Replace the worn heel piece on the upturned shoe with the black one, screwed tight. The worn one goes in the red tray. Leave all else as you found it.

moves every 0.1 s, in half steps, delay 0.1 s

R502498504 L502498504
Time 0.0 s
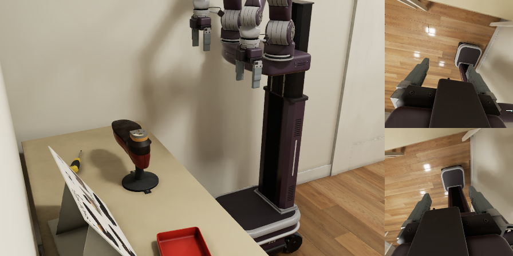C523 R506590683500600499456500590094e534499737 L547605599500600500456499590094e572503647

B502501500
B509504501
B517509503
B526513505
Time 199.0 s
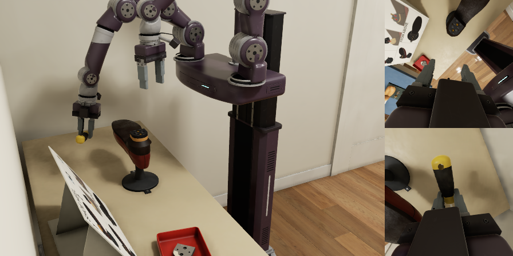C523 R394657600487599491401487501026e436542626 L466595561500600500558500581066e522499579

R449580553517472479500
R441590557511482489500
R445580553e449582521 Le498502500
R458562544500502504500
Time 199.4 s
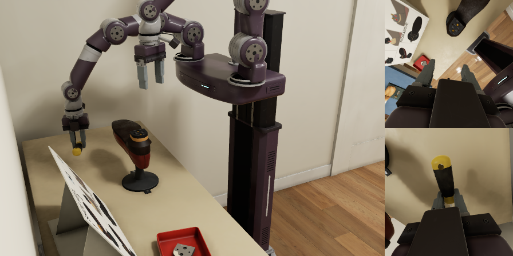C523 R383674610501600500401501485026e425562630 L466595561500600500558500581066e522499579

R470550536500506504500e483532513 Le490494497
R481530521500506504500
R488512507
R496502502500502500500
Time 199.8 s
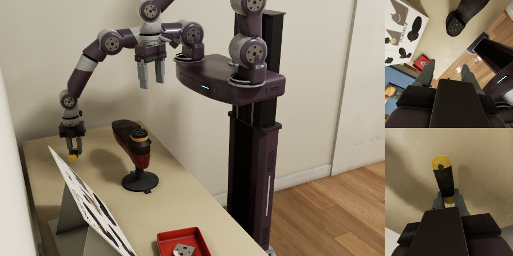C523 R377683616500600500401500488026e420573634 L466595562500600500558500581066e521498578

hold
hold
hold
R502522500
R502544498
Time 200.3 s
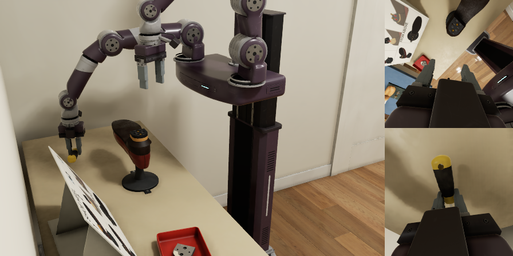C523 R377683616500600500401500488026e420574634 L466595562500600500558500581066e521498578

R502548498
R500538500
R502524500
R502512500
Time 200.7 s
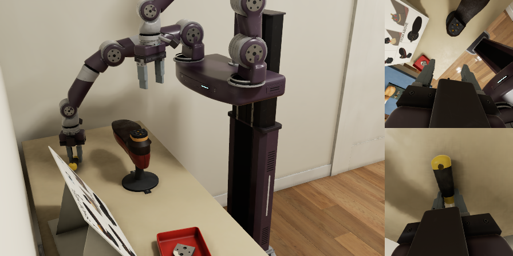C523 R377693616500600500401500488026e421585635 L466595561500600500558500581066e521498578

hold
hold
hold
R502500500
R502502500
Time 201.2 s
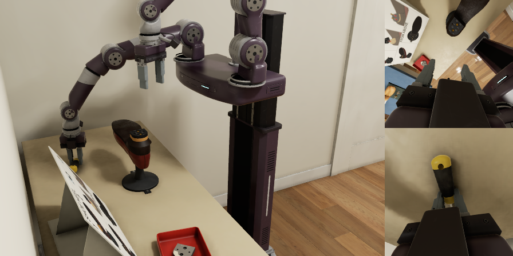C523 R377694616500600500401500488026e422587635 L466595561500600500558500581066e521498578

R502504500
hold
hold
R502504500500500500522
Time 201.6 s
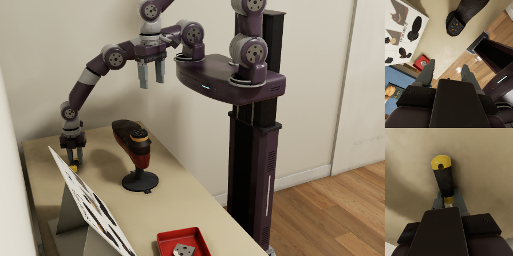C523 R377694616500600500401500489026e422588635 L466595562500600500558500581066e521498578

hold
hold
hold
R504496502
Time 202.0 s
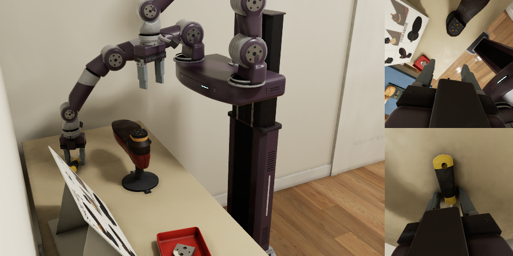C523 R377695616500600500401500489048e422588635 L466595561500600500558500581066e521498578

R502484502
R502466500
R500434500
R502408500
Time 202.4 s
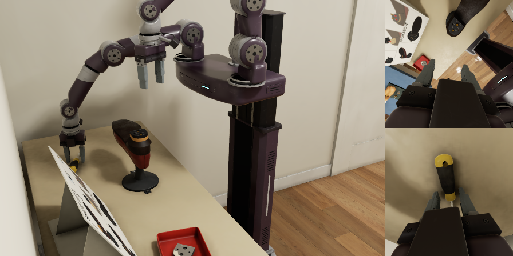C523 R377690616500600500401500489048e421584635 L466595561500600500558500581066e521498578

R502396500
R502396500
R504412500
R502434500
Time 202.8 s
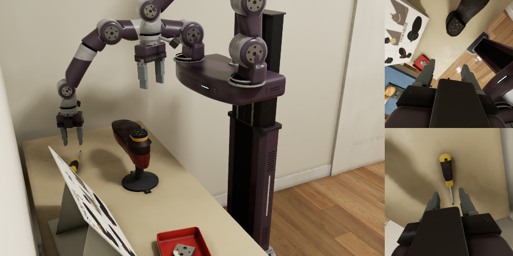C523 R377669616499600500401499489048e420563634 L466595561500600500558500581066e521498578

R502458500
R502476502
R502488500
hold
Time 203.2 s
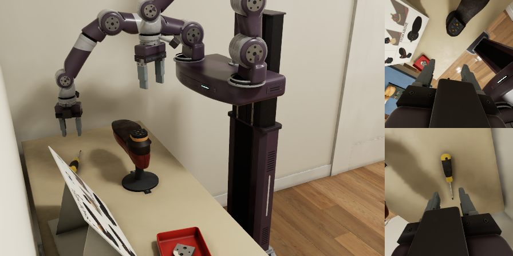C523 R377662616500600500401500489048e422555635 L466595561500600500558500581066e521498578

hold
hold
hold
hold
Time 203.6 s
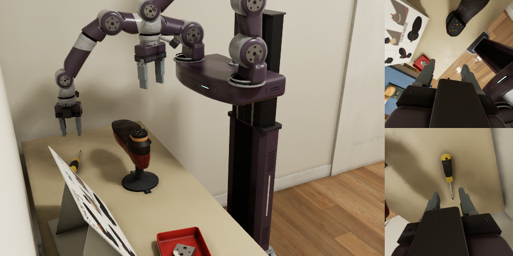C523 R377662616500600500401500489048e422555635 L466595561500600500558500581066e521498578

hold
hold
hold
hold
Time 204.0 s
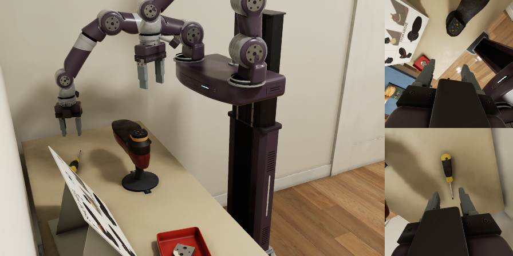C523 R377662616500600500401500489048e422555635 L466595561500600500558500581066e521498578

done
